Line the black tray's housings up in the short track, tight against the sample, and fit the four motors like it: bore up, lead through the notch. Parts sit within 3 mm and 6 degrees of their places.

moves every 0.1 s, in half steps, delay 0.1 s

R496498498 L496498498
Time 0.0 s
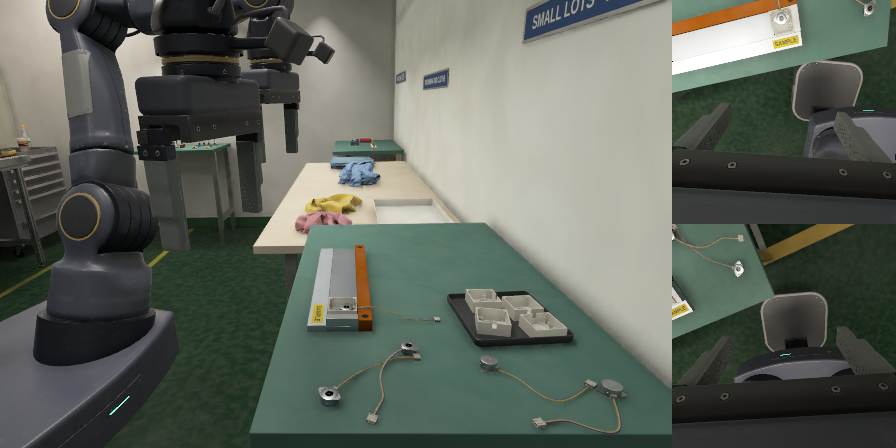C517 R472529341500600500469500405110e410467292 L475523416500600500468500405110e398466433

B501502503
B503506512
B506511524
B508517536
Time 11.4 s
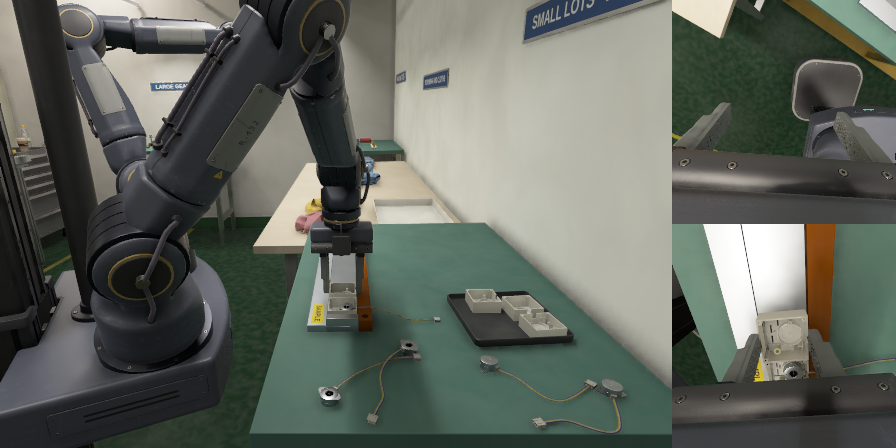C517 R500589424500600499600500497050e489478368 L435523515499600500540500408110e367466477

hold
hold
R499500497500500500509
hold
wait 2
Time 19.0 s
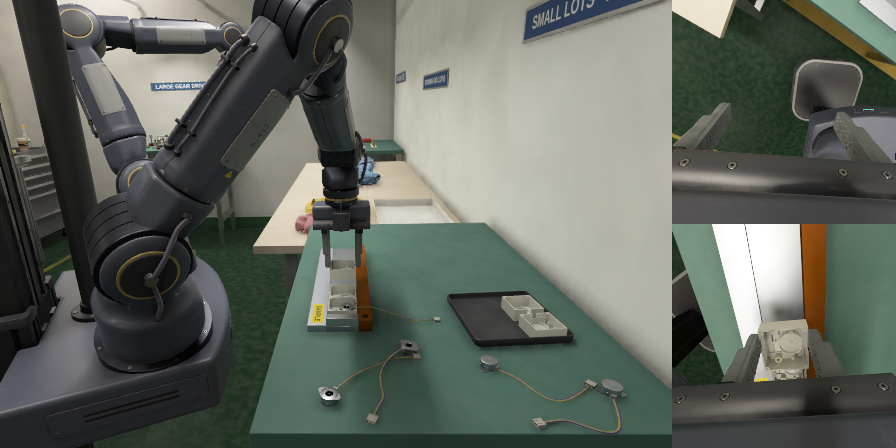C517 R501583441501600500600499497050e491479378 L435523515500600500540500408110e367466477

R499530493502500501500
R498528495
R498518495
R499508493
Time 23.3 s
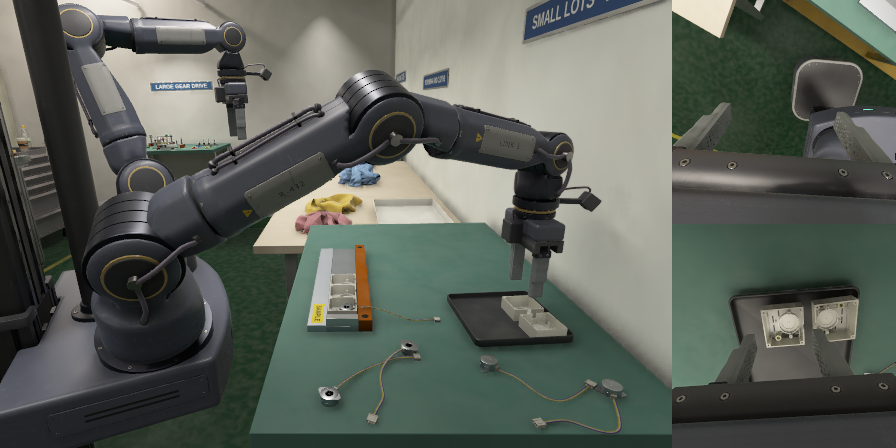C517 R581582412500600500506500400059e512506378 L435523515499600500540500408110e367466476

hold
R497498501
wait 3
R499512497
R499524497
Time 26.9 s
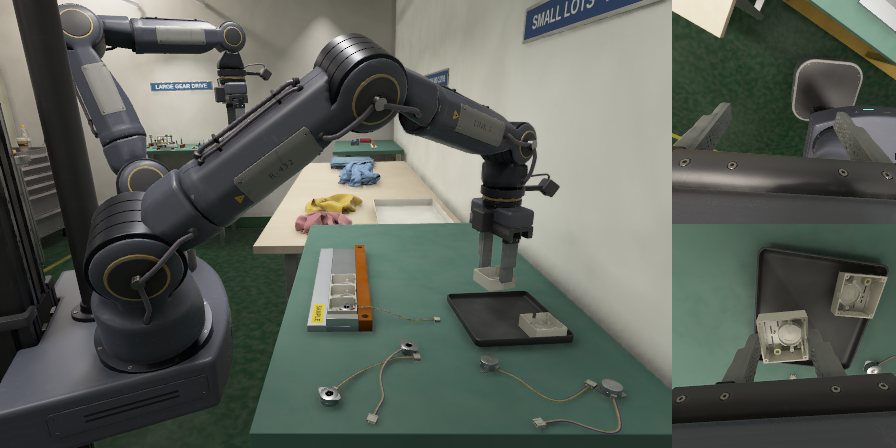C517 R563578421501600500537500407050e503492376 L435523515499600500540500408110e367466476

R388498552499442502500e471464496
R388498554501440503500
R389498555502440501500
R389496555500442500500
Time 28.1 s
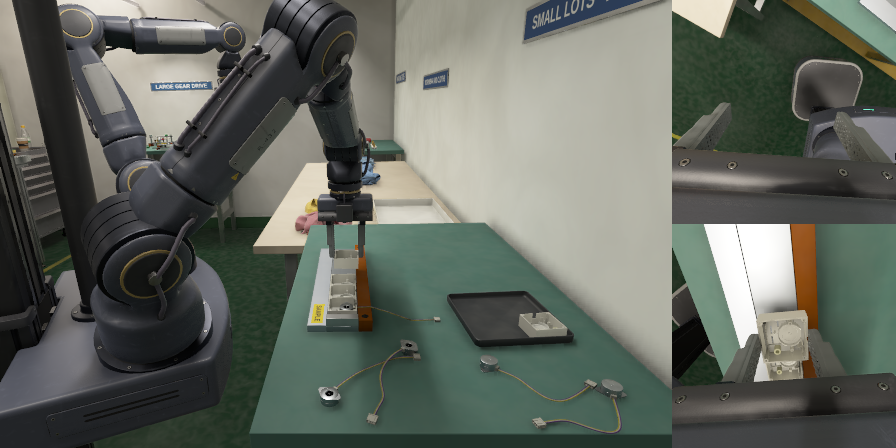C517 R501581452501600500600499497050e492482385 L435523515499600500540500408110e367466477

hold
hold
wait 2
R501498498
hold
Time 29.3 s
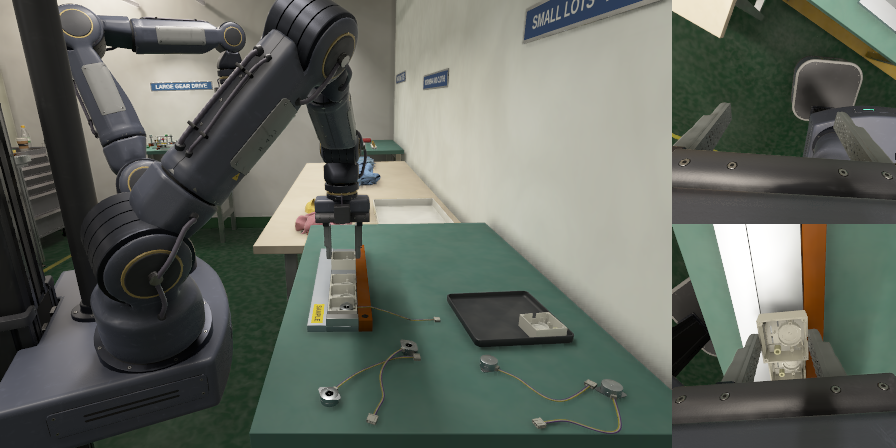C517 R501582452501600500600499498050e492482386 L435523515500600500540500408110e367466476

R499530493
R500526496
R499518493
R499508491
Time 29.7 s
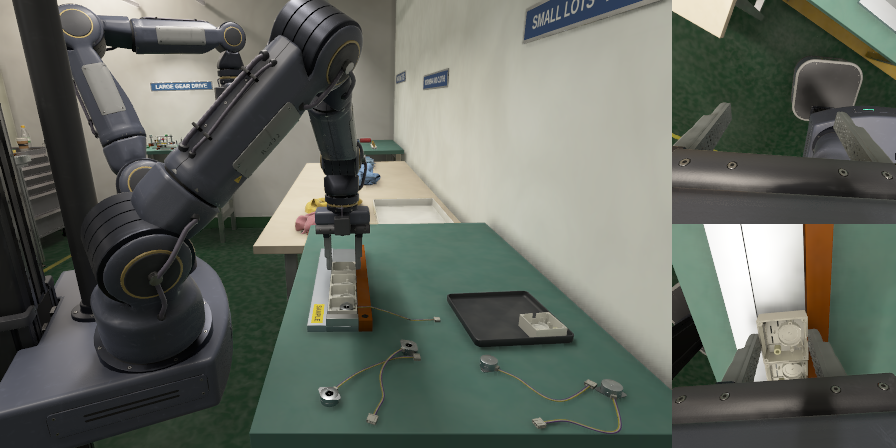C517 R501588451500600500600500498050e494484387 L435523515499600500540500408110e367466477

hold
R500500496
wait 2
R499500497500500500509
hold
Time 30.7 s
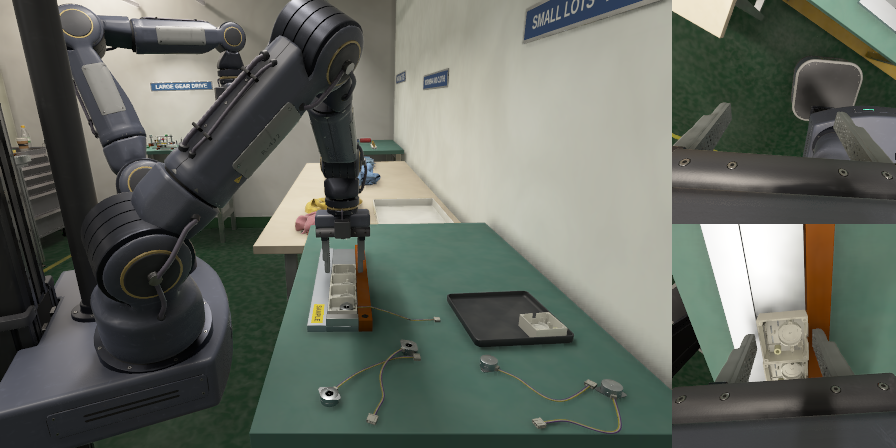C517 R501589450501600500600499498059e494484387 L435523515499600500540500408110e367466477

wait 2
R499482497
R502462496500502500500
R517448486500510500500
R539446471500520500500
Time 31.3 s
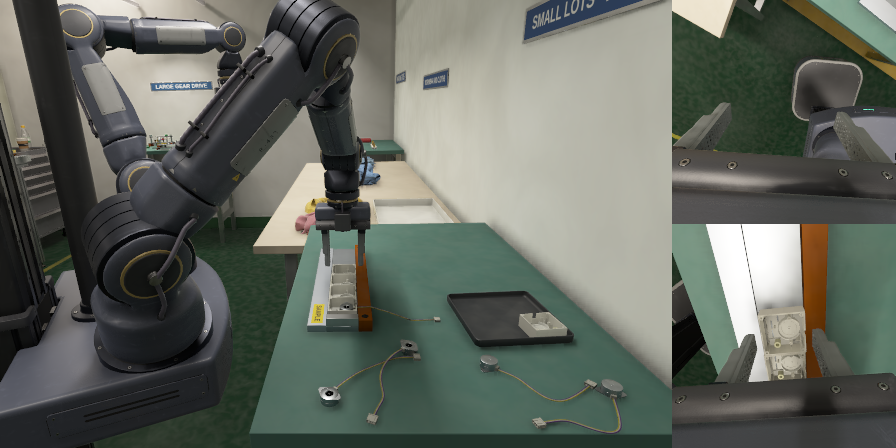C517 R503582449501600500600499495059e492481384 L435523515500600500540500408110e367466476

R565464454500534500500
R586486441500544500500e510502456
R596496433500550500500
R594498434500550500500
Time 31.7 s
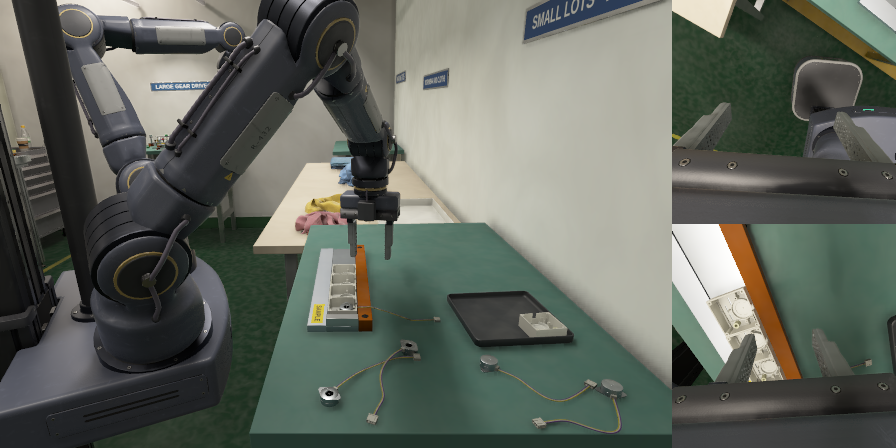C517 R520577438500600500594500465059e493481375 L435523515499600500540500408110e367466477

R596498434500550500500
R596498434500550500500
R596500433500550500500
R593500436500548500500
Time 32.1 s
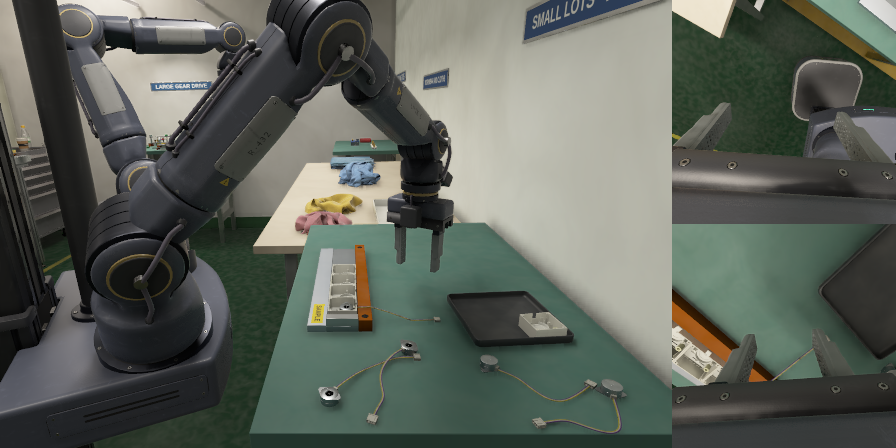C517 R541577424500600500574500433059e496484370 L435523515500600500540500408110e367466476

R593498436501550498500
R596498433499550497500
R596504434498550499500
R595508436500550500500
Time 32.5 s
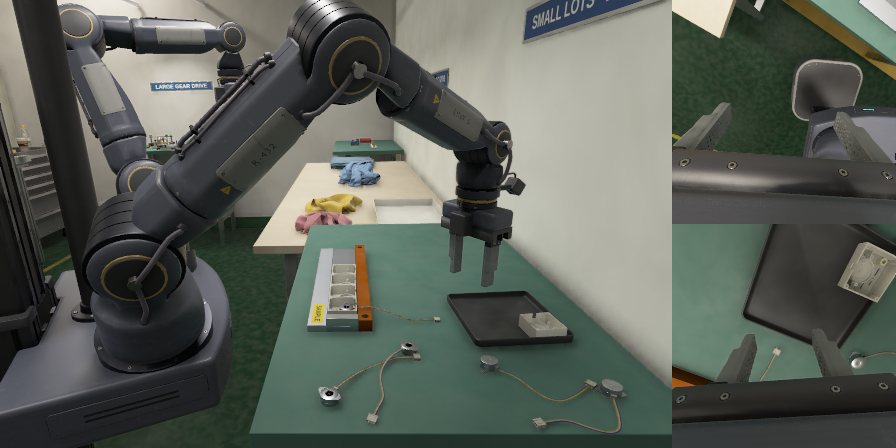C517 R562577410500600500544500410059e502490368 L435523515500600500540500408110e367466476

R590514438501548498500
R582516442501544498500
R562516457500534500500
R540510474498522499500
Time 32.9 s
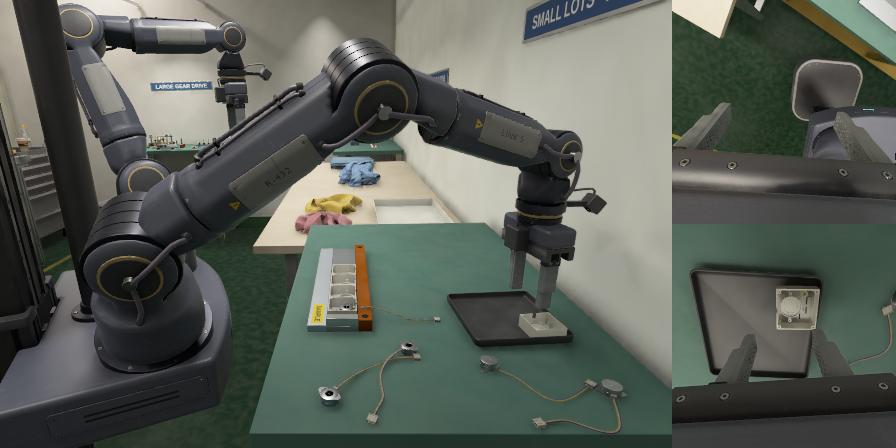C517 R579581398499600500514501401059e510501369 L435523515500600500540500408110e367466476

R519504486499510497500
hold
R498498499
hold
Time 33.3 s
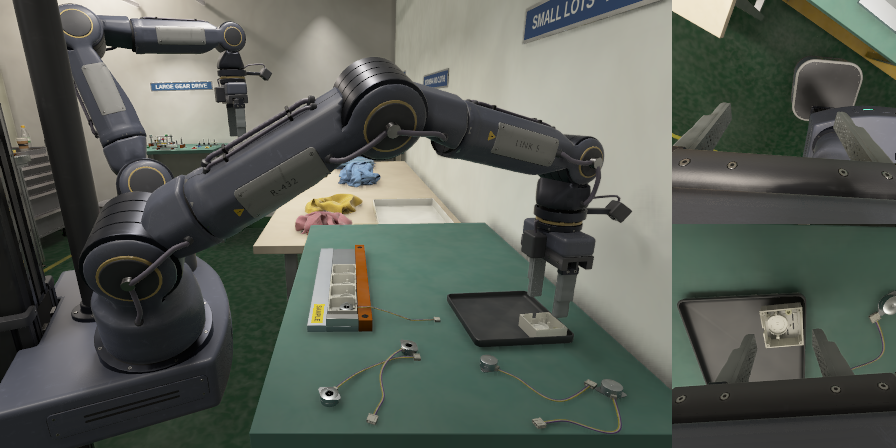C517 R582582396500600500509500400059e511503370 L435523515500600500540500408110e367466476

hold
hold
R497498501
hold
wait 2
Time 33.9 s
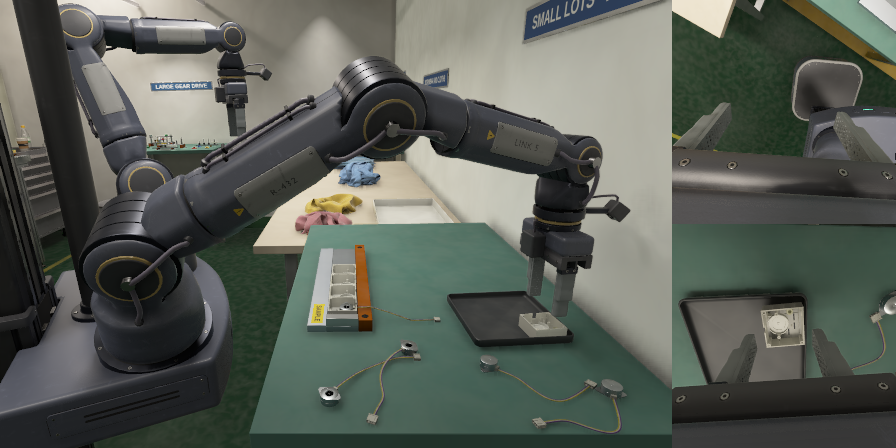C517 R582582396500600500509500400059e511503370 L435523515499600500540500408110e367466476

R496510498
R496524498
R498530499
R498530499
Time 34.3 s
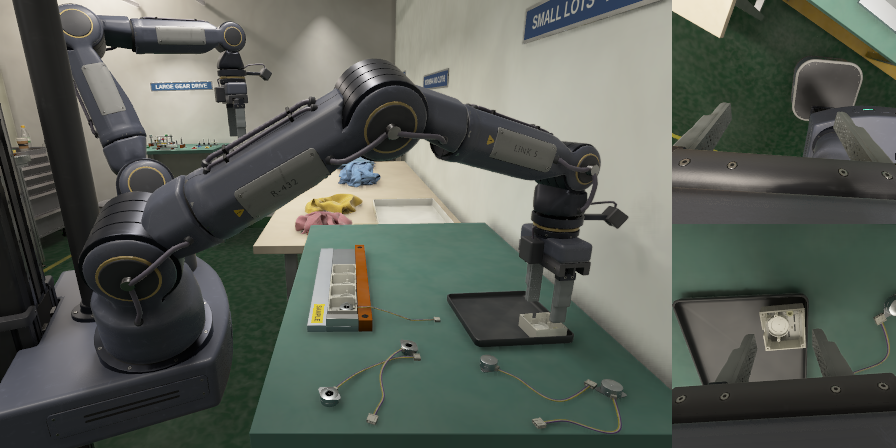C517 R582586396500600500509500400059e511504370 L435523515499600500540500408110e367466476

R498526499
R498520499
R498510499
hold
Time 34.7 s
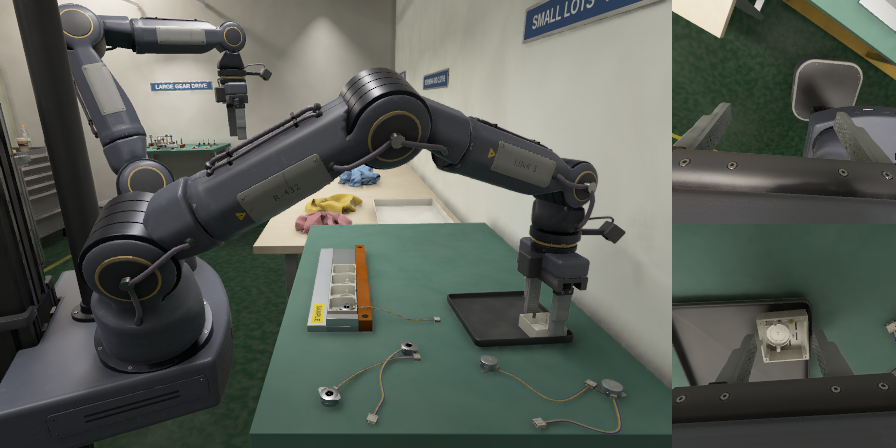C517 R582590397500600500509500400059e512506370 L435523515499600500540500408110e367466476

hold
R498498499500500500497
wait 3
R498498499500500500497
hold
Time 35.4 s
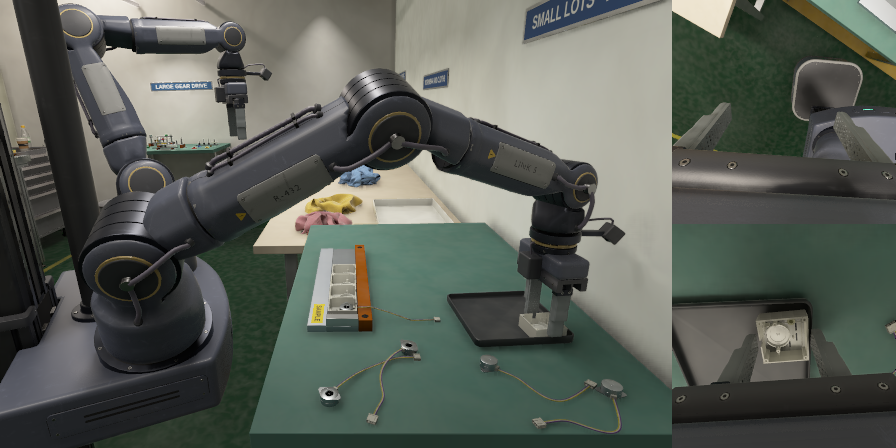C517 R582590396500600500509500400053e512506370 L435523515499600500540500408110e367466476

R498498499500500500497
hold
R498498499500500500497
hold
hold
R498500499500500500497
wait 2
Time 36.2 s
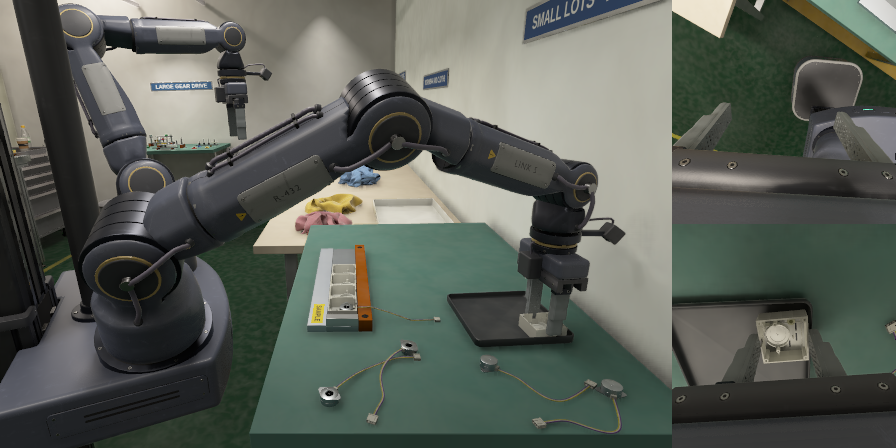C517 R582590396500600500509500400050e512507370 L435523515499600500540500408110e367466476

R498482499
R496462500
R488442508500506500500
R474436519500514500500e479464498
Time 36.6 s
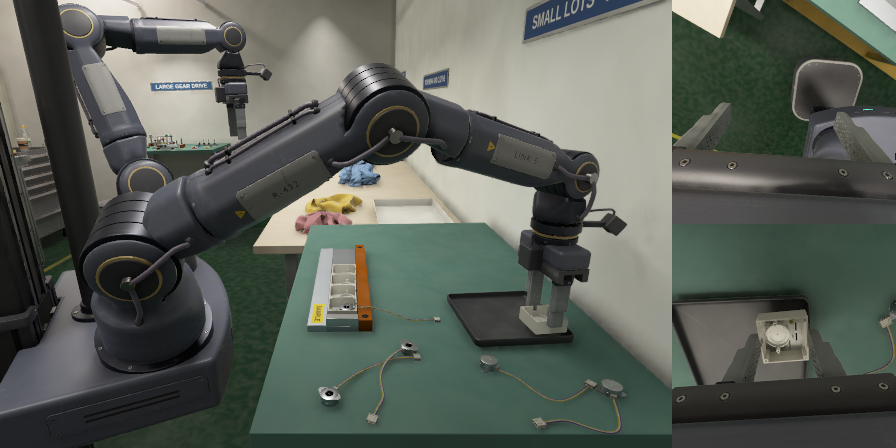C517 R581584397500600500507500400050e511503370 L435523515499600500540500408110e367466476

R449454543500530500500
R425480563500546500500
R413496571500550500500
R410498572500552500500
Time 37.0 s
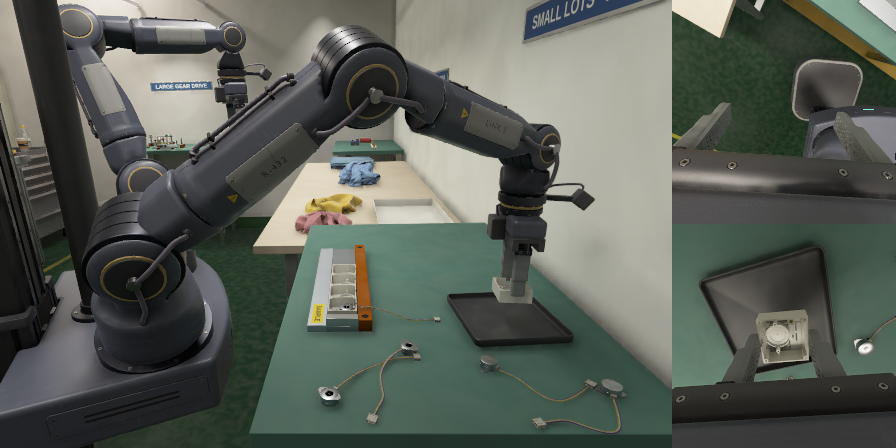C517 R567578409500600500479500402050e503492373 L435523515499600500540500408110e367466476

R409498574500554500500
R412498573500554500500
R409498574500554500500
R412496573500554500500
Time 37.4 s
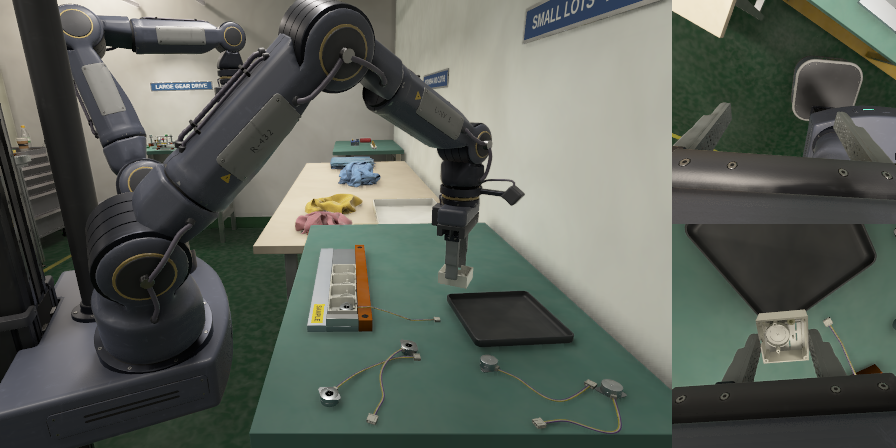C517 R548578425500600499442500418050e494483381 L435523515499600500540500408110e367466476

R412496573502554501500
R412498573502554501500
R410498572500552500500
R413498571500552500500
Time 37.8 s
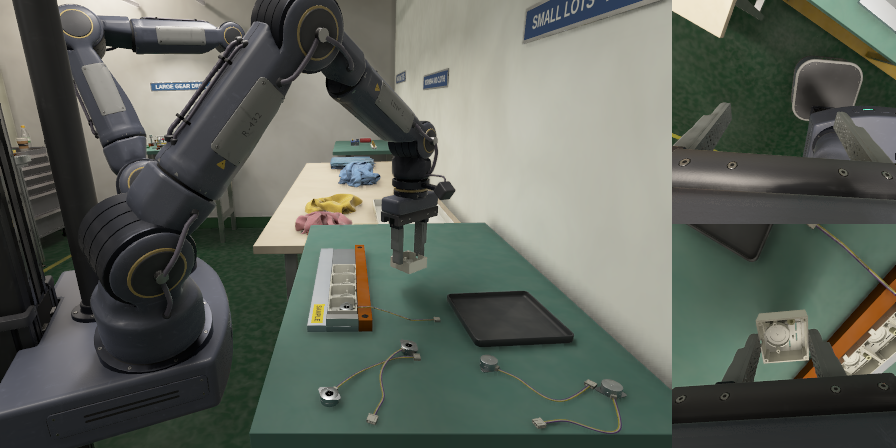C517 R529578441500600500415500447050e485478391 L435523515499600500540500408110e367466476

R409500574500554500500e462490549
R412504573500554500500
R417510567502550501500
R424516561502546501500
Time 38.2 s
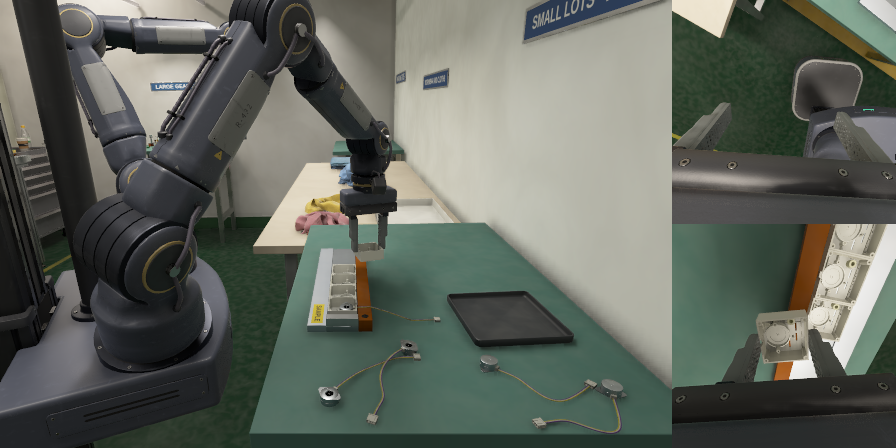C517 R510579458500600500401500483050e476477402 L435523515499600500540500408110e367465476

R443516545500536500500
R463512530500524500500
R484506513500512500500
hold
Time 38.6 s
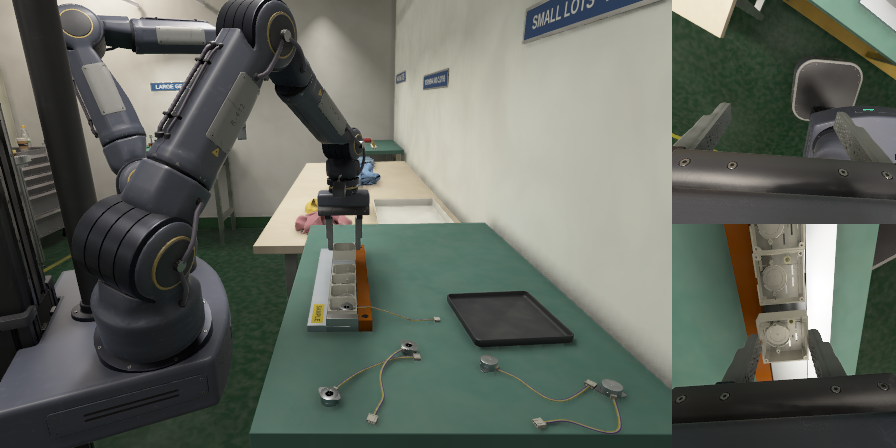C517 R501582465500600499400500503050e471478409 L435523515499600500540500408110e367465477

hold
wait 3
R500500496
hold
R500498496
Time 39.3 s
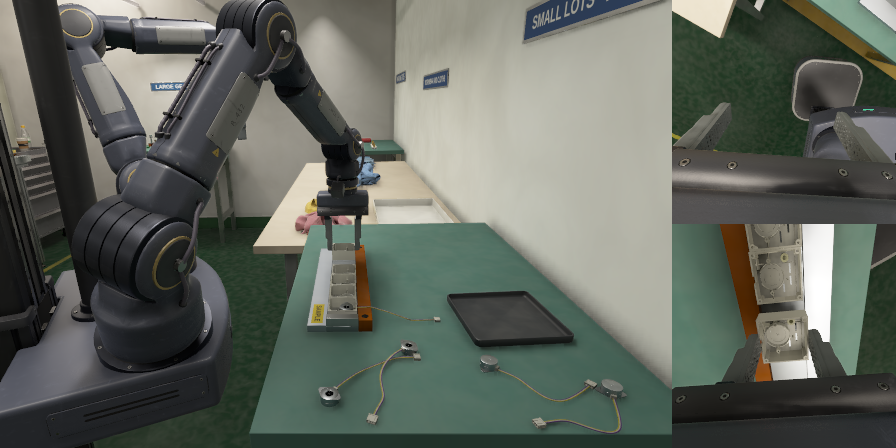C517 R501582465500600499400500503050e471478409 L435523515500600500540500408110e367465477

hold
hold
R498512495
R499526493
R499532493
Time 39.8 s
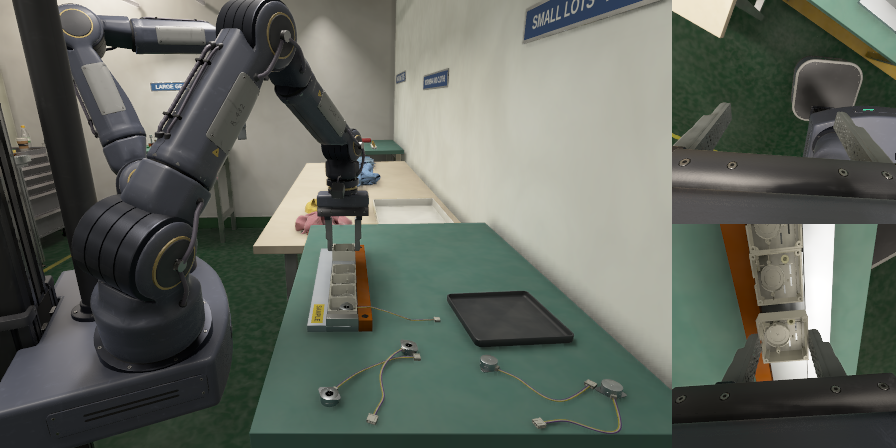C517 R501584464500600500400500503050e472479410 L435523515500600500540500408110e367465477

R501528494
R499518493
R499506491
R499500493
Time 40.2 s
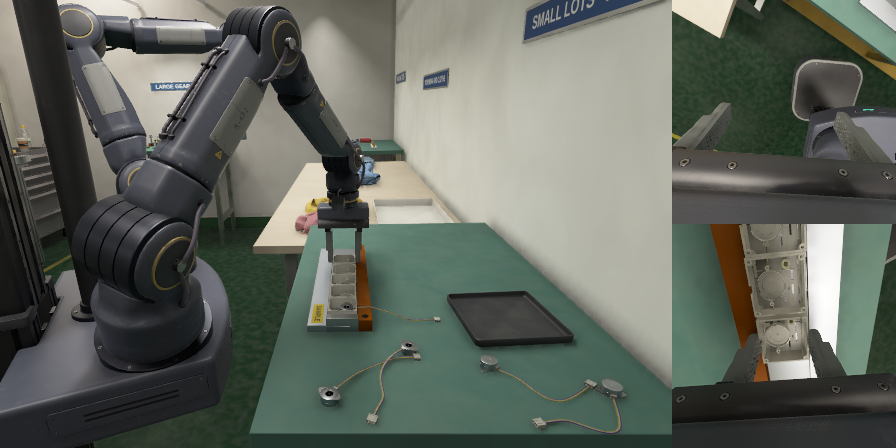C517 R501589464500600500400500503050e473480411 L435523515500600500540500408110e367465477

hold
hold
R499500497500500500509
hold
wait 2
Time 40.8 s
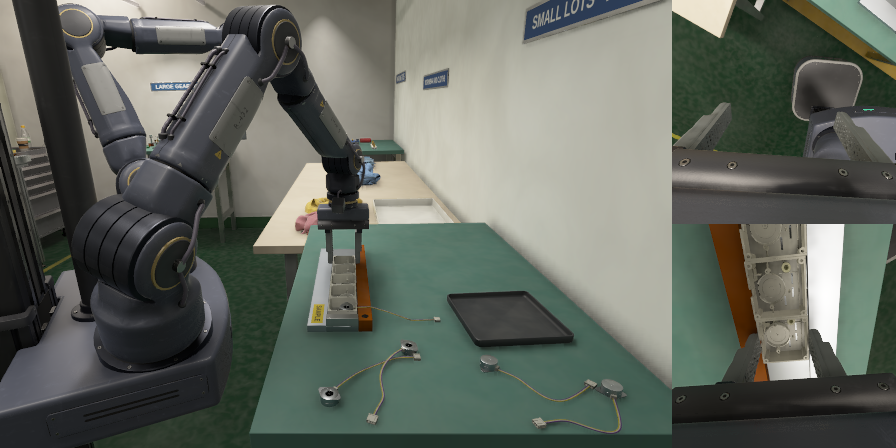C517 R501589463500600500400500503054e473480411 L435523515500600500540500408110e367465477

hold
hold
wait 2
R499482497502500501497
R500464496502502501500
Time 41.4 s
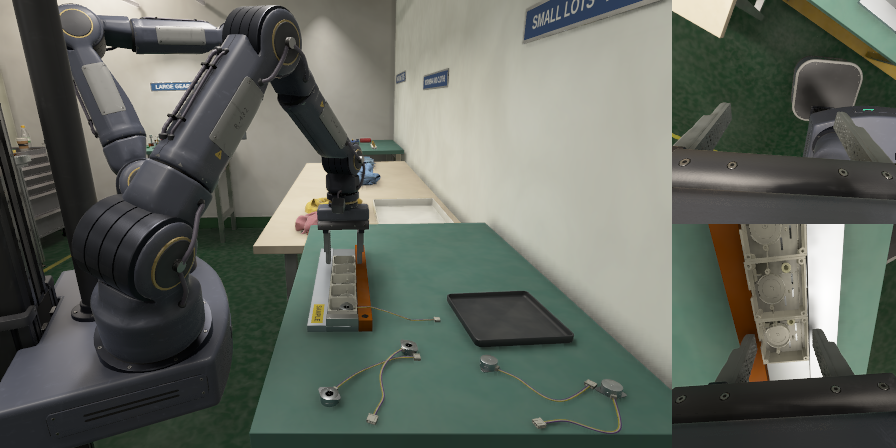C517 R502588463500600500400500503059e473479410 L435523515500600500540500408110e367465477

R505448478501506498500
R512444457500514500500
R521462426500524500500
R529484402500532500500
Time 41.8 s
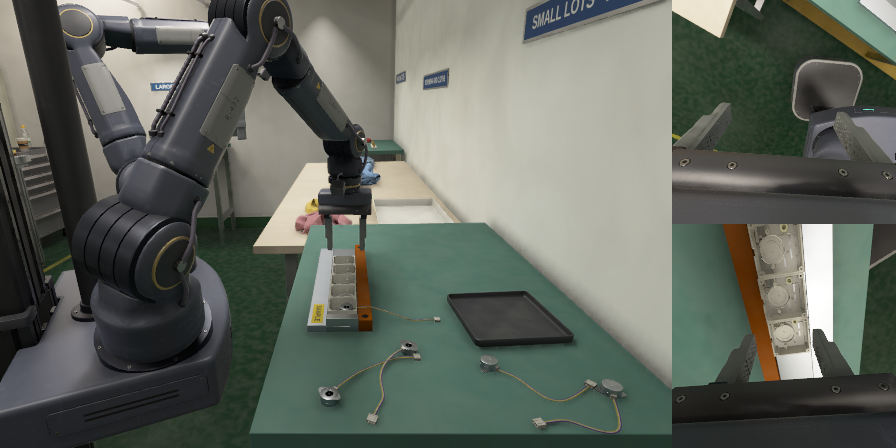C517 R504578454500600500401500513056e470473401 L435523515500600500540500408110e367465476

R533496392500536500497e504478436
R533496392500538500500e505482439
R532496390498538499497e501484442
R531498392498536499500
